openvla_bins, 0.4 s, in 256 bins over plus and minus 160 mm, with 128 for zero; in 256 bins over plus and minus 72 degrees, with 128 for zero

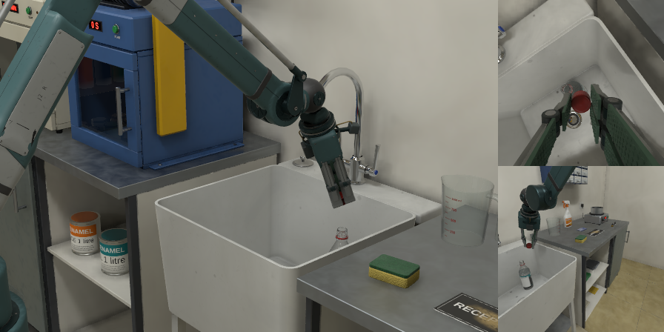R 237 69 2026, 31 79 53, 16 51 -85, 33. Camera 1128, 0 -94 -34

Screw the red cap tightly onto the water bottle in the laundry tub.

112 159 174 119 103 116 36
